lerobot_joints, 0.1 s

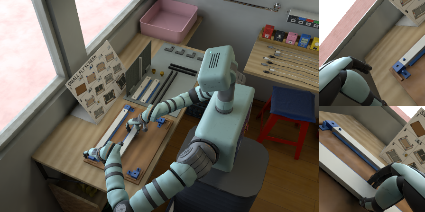R joints 37 20 -49 101 35 -94 93, 471 -18 43, 3 15 -99, 100 0 3, 27, tips 12 18 104, 18 58 105, 3 58 104. L joints 44 65 -49 114 54 -76 85, 516 253 130, 10 -1 -99, -99 0 -10, 81, tips 13 10 103, 18 -89 104, 3 -90 105. Torso joints 288. Base. Camera -80 824 1384, 28 -60 -75, -91 -42 0
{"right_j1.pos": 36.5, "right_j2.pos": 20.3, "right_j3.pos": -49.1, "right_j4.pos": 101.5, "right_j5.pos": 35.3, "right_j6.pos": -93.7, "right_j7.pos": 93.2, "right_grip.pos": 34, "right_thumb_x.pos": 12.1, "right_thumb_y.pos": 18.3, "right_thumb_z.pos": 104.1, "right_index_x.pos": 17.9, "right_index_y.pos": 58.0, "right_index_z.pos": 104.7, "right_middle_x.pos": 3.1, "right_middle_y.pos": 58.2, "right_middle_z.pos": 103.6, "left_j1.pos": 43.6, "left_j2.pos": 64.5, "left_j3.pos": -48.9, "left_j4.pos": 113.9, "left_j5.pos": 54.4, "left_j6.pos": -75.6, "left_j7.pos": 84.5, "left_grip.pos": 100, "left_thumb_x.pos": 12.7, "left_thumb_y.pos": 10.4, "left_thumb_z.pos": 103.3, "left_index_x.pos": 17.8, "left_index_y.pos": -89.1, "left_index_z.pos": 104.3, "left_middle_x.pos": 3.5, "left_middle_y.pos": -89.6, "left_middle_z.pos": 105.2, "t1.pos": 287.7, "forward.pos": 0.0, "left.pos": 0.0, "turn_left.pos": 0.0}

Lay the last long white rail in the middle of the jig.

{"right_j1.pos": 36.5, "right_j2.pos": 20.2, "right_j3.pos": -49.1, "right_j4.pos": 101.3, "right_j5.pos": 35.3, "right_j6.pos": -93.6, "right_j7.pos": 93.1, "right_grip.pos": 15, "right_thumb_x.pos": 14.0, "right_thumb_y.pos": 32.4, "right_thumb_z.pos": 101.4, "right_index_x.pos": 17.5, "right_index_y.pos": 50.0, "right_index_z.pos": 102.7, "right_middle_x.pos": 3.3, "right_middle_y.pos": 54.2, "right_middle_z.pos": 102.6, "left_j1.pos": 43.6, "left_j2.pos": 64.5, "left_j3.pos": -48.9, "left_j4.pos": 113.9, "left_j5.pos": 54.4, "left_j6.pos": -75.6, "left_j7.pos": 84.5, "left_grip.pos": 100, "left_thumb_x.pos": 12.7, "left_thumb_y.pos": 10.4, "left_thumb_z.pos": 103.3, "left_index_x.pos": 17.8, "left_index_y.pos": -89.1, "left_index_z.pos": 104.3, "left_middle_x.pos": 3.5, "left_middle_y.pos": -89.6, "left_middle_z.pos": 105.2, "t1.pos": 287.8, "forward.pos": 0.0, "left.pos": 0.1, "turn_left.pos": 0.0}
